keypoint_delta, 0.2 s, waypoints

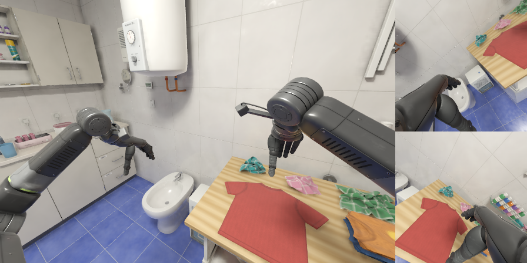R 224 246 377, 0 100 0, 52 0 85, 96, tips 15 -12 123, 21 106 124, 4 106 125, -13 107 122, -28 104 102. L -226 307 474, 0 100 0, -52 0 -85, 96, tips 15 12 123, 21 -106 124, 4 -106 125, -13 -107 122, -28 -104 102. Base. Head 31 18. Camera 1414, -1 36 93, 100 2 0

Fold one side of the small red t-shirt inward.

R502500501499501499499501499 L501500501501500499501500499 B546523500
